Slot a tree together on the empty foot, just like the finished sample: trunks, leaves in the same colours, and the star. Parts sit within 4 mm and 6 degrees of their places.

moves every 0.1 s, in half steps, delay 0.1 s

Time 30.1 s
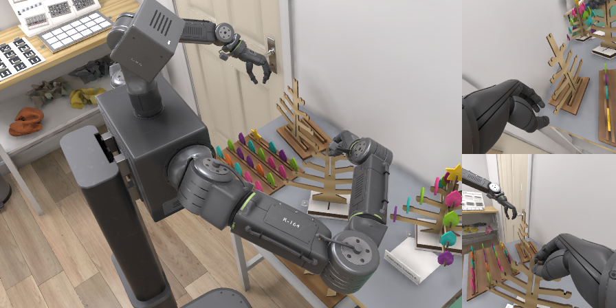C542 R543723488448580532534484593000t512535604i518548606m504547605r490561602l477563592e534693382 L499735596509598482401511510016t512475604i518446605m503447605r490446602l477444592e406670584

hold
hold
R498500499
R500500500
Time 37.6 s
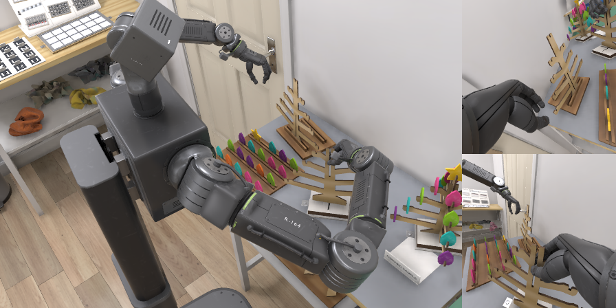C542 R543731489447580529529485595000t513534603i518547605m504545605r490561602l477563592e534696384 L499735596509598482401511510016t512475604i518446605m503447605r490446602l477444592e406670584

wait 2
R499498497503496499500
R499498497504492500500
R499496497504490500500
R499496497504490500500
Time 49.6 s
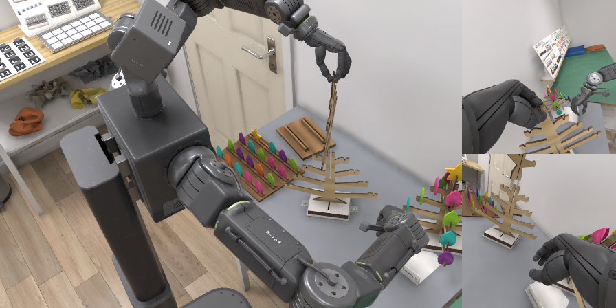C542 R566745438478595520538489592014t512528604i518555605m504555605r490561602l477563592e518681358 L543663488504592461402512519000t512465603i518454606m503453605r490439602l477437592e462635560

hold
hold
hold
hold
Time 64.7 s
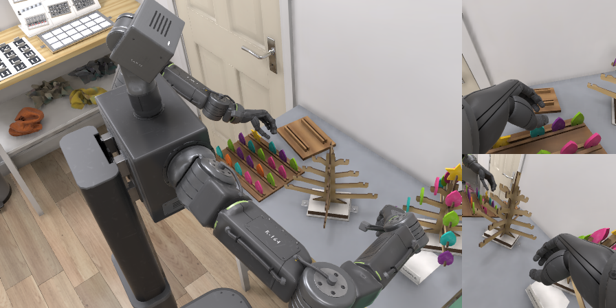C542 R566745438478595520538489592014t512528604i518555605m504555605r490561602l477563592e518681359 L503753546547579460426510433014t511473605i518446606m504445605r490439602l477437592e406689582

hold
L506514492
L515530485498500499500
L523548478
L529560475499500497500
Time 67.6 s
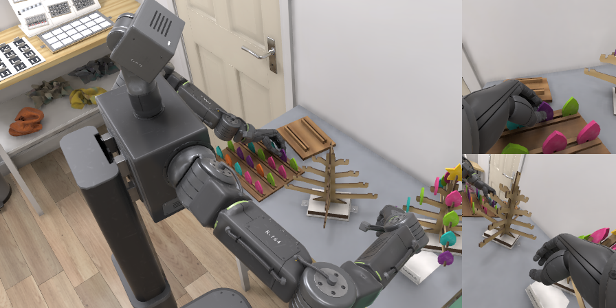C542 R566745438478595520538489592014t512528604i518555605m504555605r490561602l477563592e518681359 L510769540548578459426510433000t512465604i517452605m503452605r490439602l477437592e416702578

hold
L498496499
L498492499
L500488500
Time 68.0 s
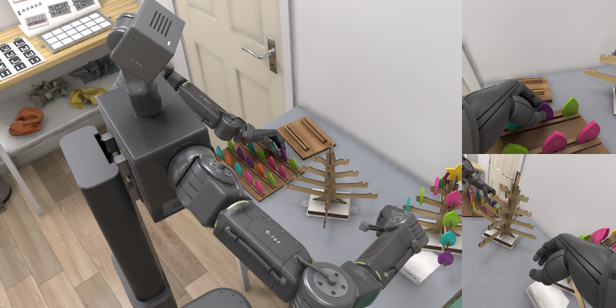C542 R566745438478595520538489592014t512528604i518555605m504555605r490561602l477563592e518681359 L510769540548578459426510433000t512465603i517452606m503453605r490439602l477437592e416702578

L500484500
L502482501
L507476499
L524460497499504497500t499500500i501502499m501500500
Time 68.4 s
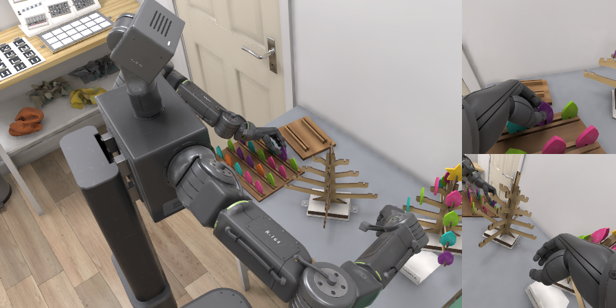C542 R566745438478595520538489592014t512528604i518555605m504555605r490561602l477563592e518681359 L511767540548578459426510433000t512465603i517452606m503453605r490439602l477437592e416701578

L548446494498508490500t499501501i502503499
L574442492497518480500i502504498m502500500
L595448491496526473500t499498501i501504499
L605458490497534467500t500495499i499503499m501502500
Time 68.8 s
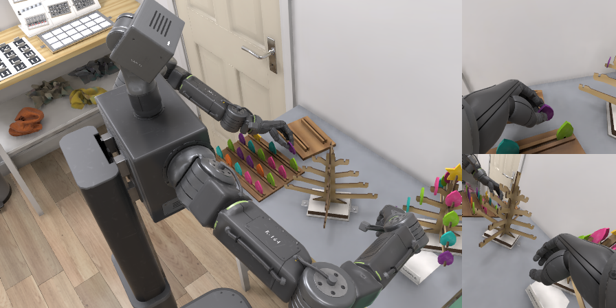C542 R566745438478595520538489592014t512528604i518555605m504555605r490561602l477563592e518681359 L521758539550573454422515439002t511468605i519455605m505452606r490439602l477437592e421700579

L607468491495538466500t501492497i498502500m499503499
L608478489497540467500
L609484487497542471500
L612486480501546480500t500498499i500499500m499501499
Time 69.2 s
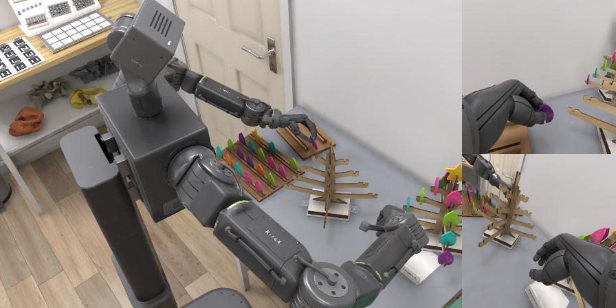C542 R566745438478595520538489592014t512528604i518555605m504555605r490561602l477563592e518681358 L537754537552564443415527454001t511466604i518453606m504453606r490439602l477437592e428705576

L615484470504548488500t501497498i500500499e615526445
L612482455507548499500t501496498m499502498
L606478441511546510500t501494498i500502499
L591478426515544519500t501493498i500503499m500503499
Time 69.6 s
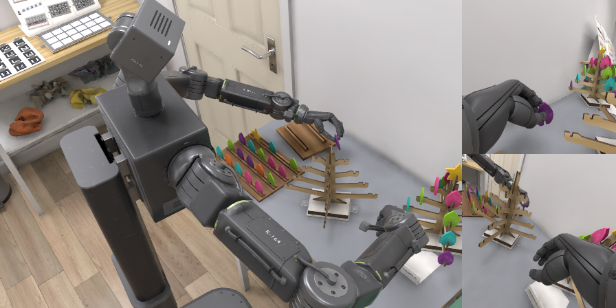C542 R566745438478595520538489592014t512528604i518555605m504555605r490561602l477563592e518681358 L555751532539562432408533478001t511466603i518452605m502453605r490439602l477437592e444711568

L578474417518540525500t502491497i500505499m501503499
L561472406521538529500
L547472394523534530500
L536474381521528525500
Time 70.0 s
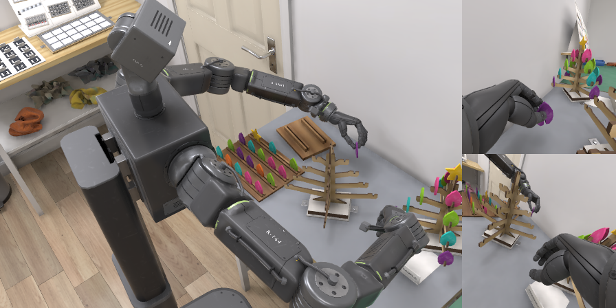C542 R566745438478595520538489592014t512528604i518555605m504555605r490561602l477563592e518681358 L567748517514571431402521503000t512465603i518452606m503453605r490439602l477437592e466700559

L527480372515520519500t500500501i499502500m501501501
L520490373510512512500i499503499
L513500382i499504499
L506510399t500497499i500504498m500502499
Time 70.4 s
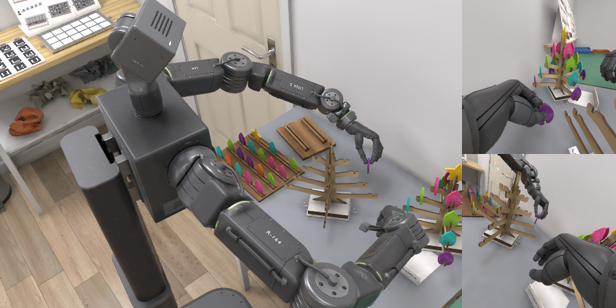C542 R566745438478595520538489592014t512528604i518555605m504555605r490561602l477563592e518681358 L572746498498577437402510515002t511467605i517453606m504453606r490439602l477437592e480691547

L505518419t501494498
L500522439t501493497m499502497
L497522458
L497514476
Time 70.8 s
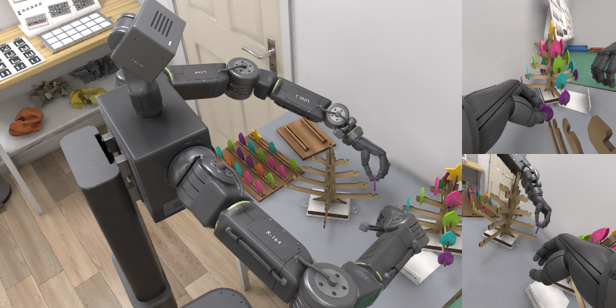C542 R566745438478595520538489592014t512528604i518555605m504555605r490561602l477563592e518681358 L573749485497578437402509516001t511467604i517454605m503453605r490439602l477437592e485692539

hold
L497502496
hold
hold
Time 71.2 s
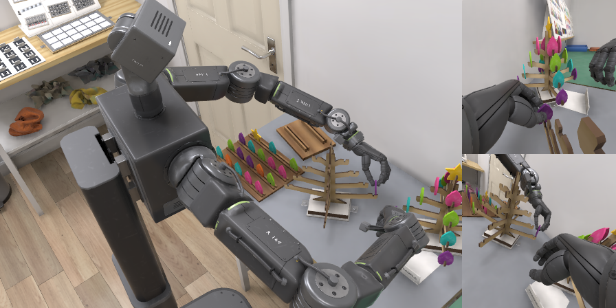C542 R566745438478595520538489592014t512528604i518555605m504555605r490561602l477563592e518681358 L573751483498578437402509515001t511466604i518453605m503453604r490439602l477437592e485693537

L496498500
hold
L496496500
L497494501
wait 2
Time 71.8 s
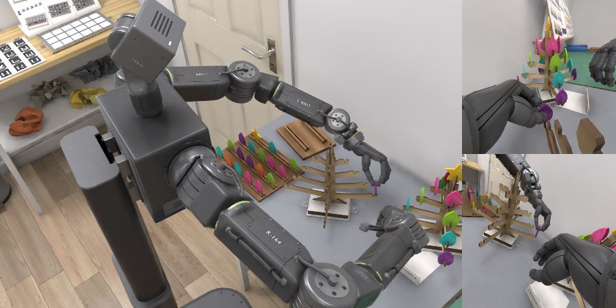C542 R566745438478595520538489592014t512528604i518555605m504555605r490561602l477563592e518681358 L573751482498578437402509515001t511466604i518453605m503453604r490439602l477437592e485693537

L496496500
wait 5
L495498502
L494498503
hold
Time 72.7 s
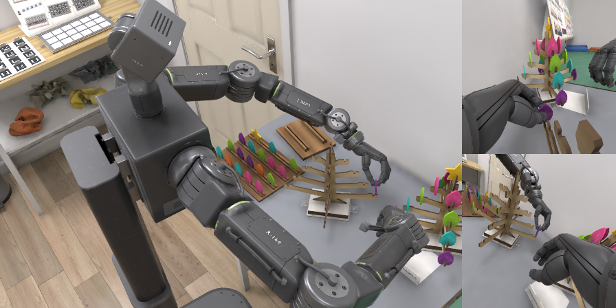C542 R566745438478595520538489592014t512528604i518555605m504555605r490561602l477563592e518681358 L573750482498578437402509515001t511466604i518453605m503453604r490439602l477437592e485692537

hold
hold
hold
R495498502 L495498502 B500499500
R491498509 L489498508 B501496500
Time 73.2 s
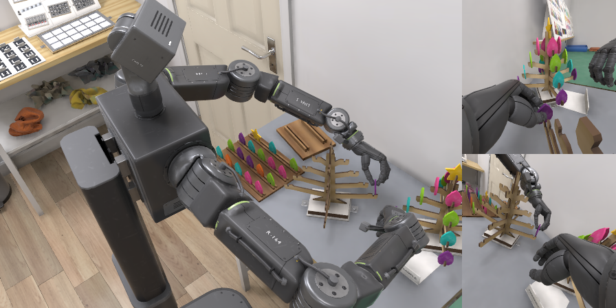C542 R566745438478595520538489592014t512528604i518555605m504555605r490561602l477563592e518681358 L573750483498578437402509515001t511466604i518453605m503453604r490439602l477437592e485692537

R486498513 L484498514 B502493499
R482500517 L481498519 B503490499
R480500521 L480498521 B503489498
R480498521 L478498520 B503490499
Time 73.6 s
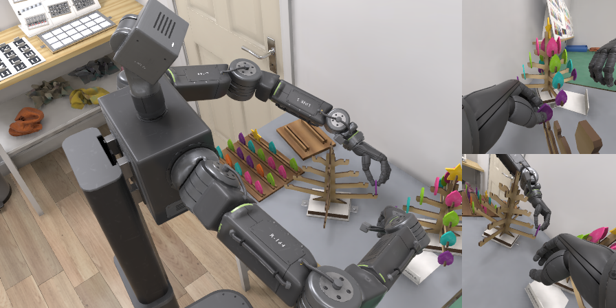C542 R566745437478595520539489592014t512528604i518555605m504555605r490561602l477563592e520681356 L573750482498578437402509515001t511466604i518453605m503453604r490439602l477437592e486692538

R482498517 L480496517 B502493499
R485496515 L484496514
hold
hold
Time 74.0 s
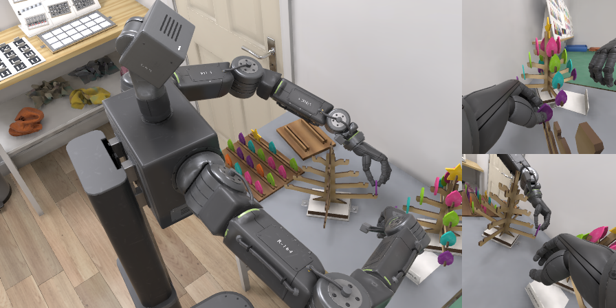C542 R566745438478595520539489592014t512528604i518555605m504555605r490561602l477563592e522682354 L573750482497578437402509516001t511466604i518453605m503453604r490439602l477437592e487691540

hold
hold
hold
hold
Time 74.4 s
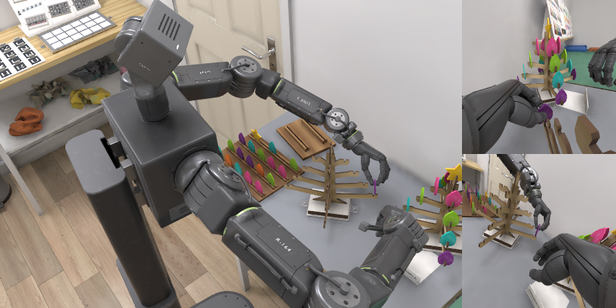C542 R566745438478595520539489592014t512528604i518555605m504555605r490561602l477563592e522682354 L573750483497578437402509516001t511466604i518453605m503453604r490439602l477437592e487691540

hold
hold
L496498503495508509500
L496498503490514515500
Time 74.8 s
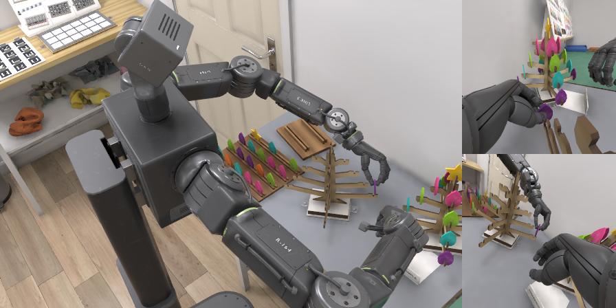C542 R566745438478595520539489592014t512528604i518555605m504555605r490561602l477563592e522682354 L572750483497578437402509516001t511466604i518453605m503453604r490439602l477437592e487691540

L497498501490512515500
hold
L496502500
L495508502
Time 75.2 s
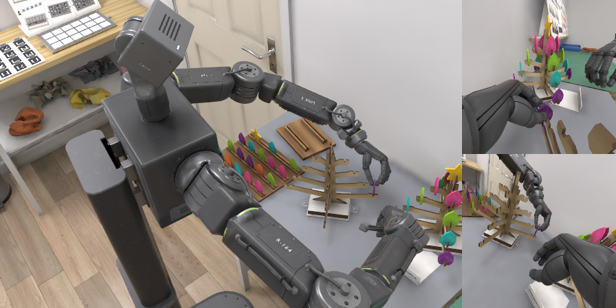C542 R566745438478595520539489592014t512528604i518555605m504555605r490561602l477563592e522682354 L572750483488574434402503522001t511466604i518453605m503453604r490439602l477437592e488693536

L495514502
L495518502
L496520500
L497520501
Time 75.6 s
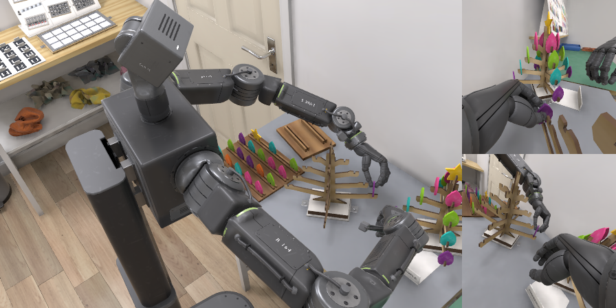C542 R566745438478595520539489592014t512528604i518555605m504555605r490561602l477563592e522682354 L572753483488574434402503521001t511466604i518453605m503453604r490439602l477437592e488695536

L497518501
L497514501
hold
hold
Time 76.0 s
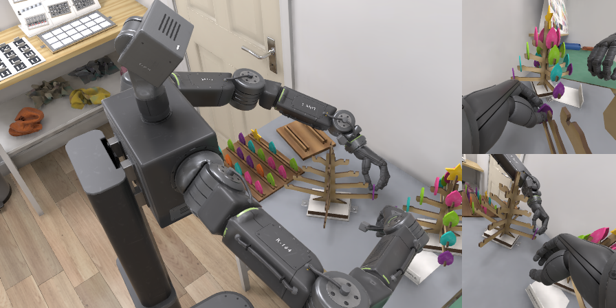C542 R566745438478595520539489592014t512528604i518555605m504555605r490561602l477563592e522682354 L572756483488574434402503522001t511466604i518453605m503453604r490439602l477437592e488697533

hold
hold
Lt499507500i500494500m500493499
L496498500t499511499i499494500
Lt499511499i499494500
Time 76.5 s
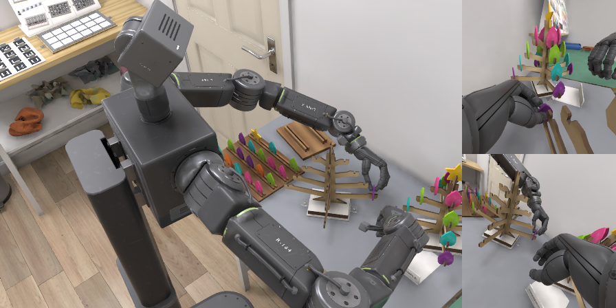C542 R566745438478595520539489592014t512528604i518555605m504555605r490561602l477563592e522682354 L572756483488574434402503521002t511467604i518453605m503452604r490439602l477437592e488698533

Lt500505500i500494500m500495501
Lt500498501i501497500m500498502
hold
Lt500496501m501501501
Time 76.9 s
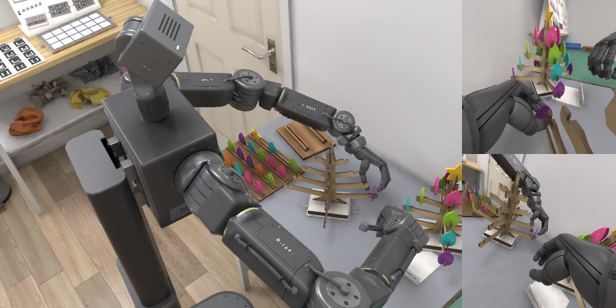C542 R566745438478595520539489592014t512528604i518555605m504555605r490561602l477563592e522682354 L572756483488574434402503521019t510476604i517445605m503444604r490439602l477437592e488698533

Li500501500
Lt500499500
hold
hold
L498484512
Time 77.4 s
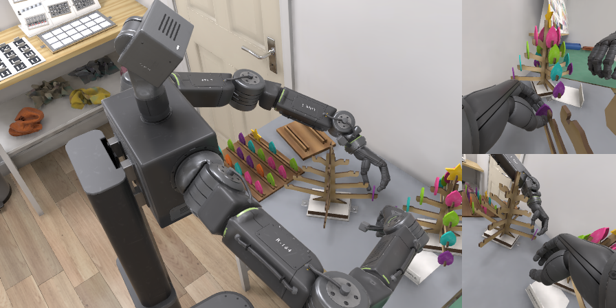C542 R566745438478595520539489592014t512528604i518555605m504555605r490561602l477563592e522682354 L572756483488574434402503521014t511472604i518446605m504445605r490439602l477437592e488698533

L500470530
L501450550
L496436568
L485426587
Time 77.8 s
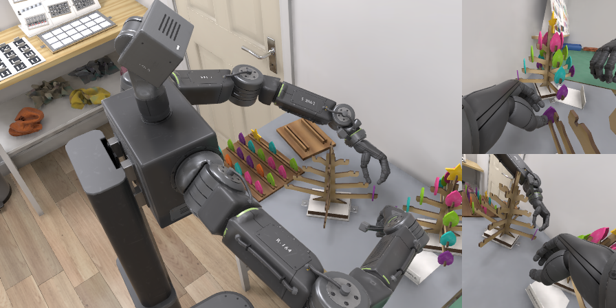C542 R566745438478595520539489592014t512528604i518555605m504555605r490561602l477563592e522682354 L573751487488574434402503521014t511472604i518446605m504445605r490439602l477437592e487695536

L473426606
L453438615500494500500
L433456618500486500500
L412480612499476497500e405454615
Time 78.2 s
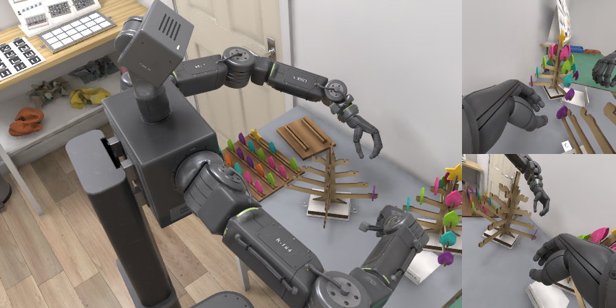C542 R566745438478595520539489592014t512528604i518555605m504555605r490561602l477563592e522682354 L569741504489574434402503520014t511472604i518446605m504445605r490439602l477437592e482688548

L394504602499466497500e393450608
L383522592499458497500e390450596
L379534583500454500500e390452580
L380536577500450500500e393462566
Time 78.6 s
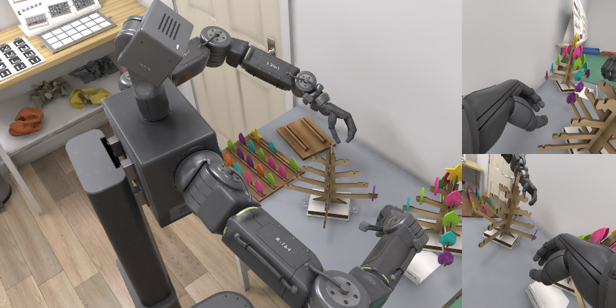C542 R566745438478595520539489592014t512528604i518555605m504555605r490561602l477563592e522682354 L554741520503575434400505501014t511472604i518446605m504445605r490439602l477437592e466680566

L382534573501450498500e392478554
L381530571501450498500e380500547
L379526570501450498500e368516541
L377522571500450500500
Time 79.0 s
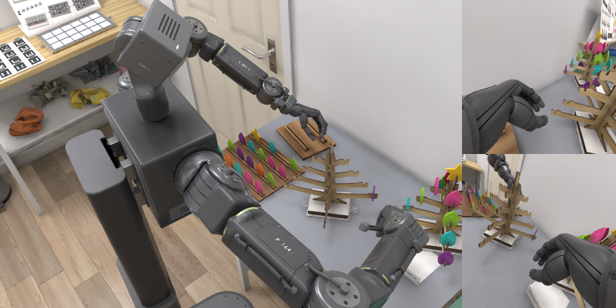C542 R566745438478595520539489592014t512528604i518555605m504555605r490561602l477563592e522682354 L536746532523574437404507473014t511472604i518446605m504445605r490439602l477437592e448675576

L375516570501450498500
L375508570501452498500
L375504570501454498500
L383504567501460498500
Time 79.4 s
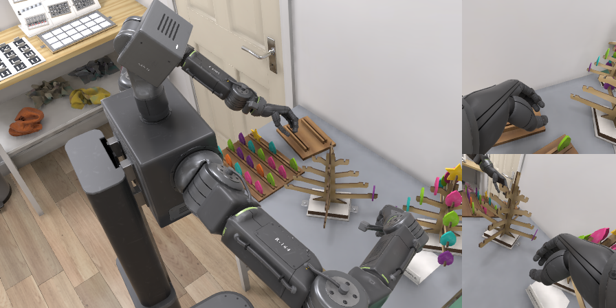C542 R566745438478595520539489592014t512528604i518555605m504555605r490561602l477563592e522682354 L517749543540575446415508448014t511472604i518446605m504445605r490439602l477437592e425679580

L393506561501468498500
L410510554501478498500
L425514548501486498500
L444516538
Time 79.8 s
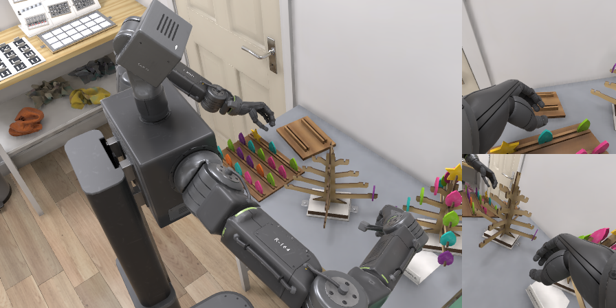C542 R565745438478595520539489592014t512528604i518555605m504555605r490561602l477563592e522682354 L501750553549574455425509434014t511472604i518446605m504445605r490439602l477437592e404680578

L457518529
L475512518
hold
L494502503
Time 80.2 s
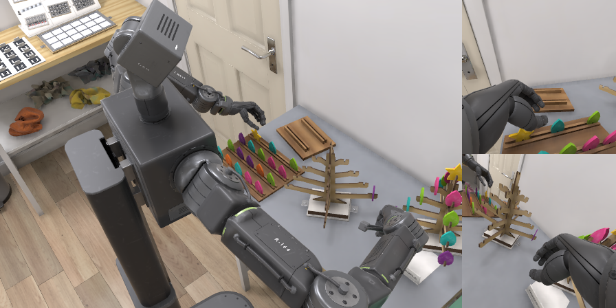C542 R566745438478595520539489592014t512528604i518555605m504555605r490561602l477563592e522682354 L495752558550574456427509433014t511472604i518446605m504445605r490439602l477437592e397679577

hold
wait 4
L501500498
hold
hold
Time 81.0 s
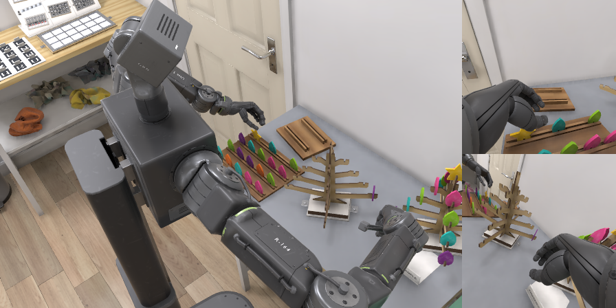C542 R566745438478595520539489592014t512528604i518555605m504555605r490561602l477563592e522682354 L495753558550574456427509433014t511472604i518446605m504445605r490439602l477437592e397679576

hold
L507512490
L517526482
L527544471501500503500
L533556468
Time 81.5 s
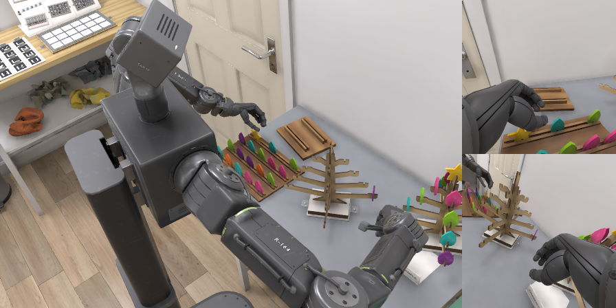C542 R565745438478595520539489592014t512528604i518555605m504555605r490561602l477563592e522682354 L496754557550574456427509433014t511472604i518446605m504445605r490439602l477437592e399680577

L532560469
L526558473500500500500
L517548482
L509538487e519536494
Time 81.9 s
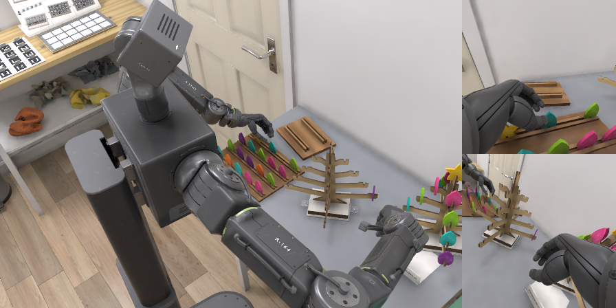C542 R566745438478595520539489592014t512528604i518555605m504555605r490561602l477563592e522682354 L501763552549575456426509433014t511472604i518446605m504445605r490439602l477437592e408687578

L504524493
hold
hold
hold
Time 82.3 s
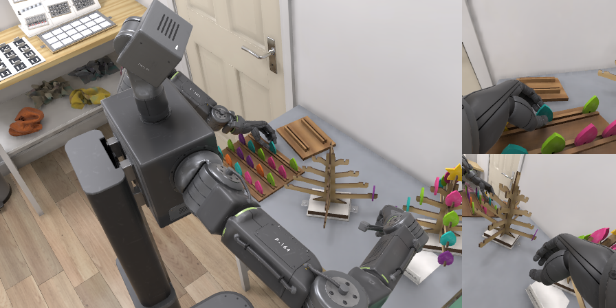C542 R566745438478595520539489592014t512528604i518555605m504555605r490561602l477563592e522682354 L502768551549575456426509433014t511472604i518446605m504445605r490439602l477437592e411691577

hold
Lt501493499i500506500m500506500
Lm500507500
Li500506500m500507500
hold
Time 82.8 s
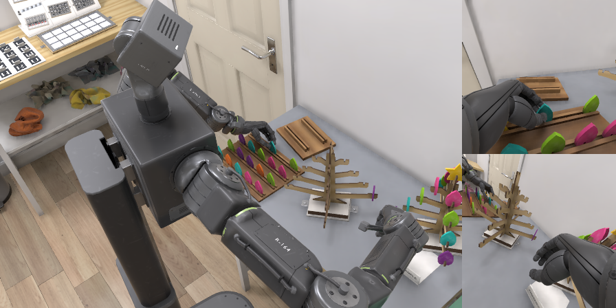C542 R566745438478595520539489592014t512528604i518555605m504555605r490561602l477563592e522682354 L503768551549575456427509433003t512467604i518451605m504451605r490439602l477437592e411691577

Lt500498500i500502500
Lt500496500i500503500m499503499
Lt500494500i500505500m499504499
Lt501492498i500506499m499505498
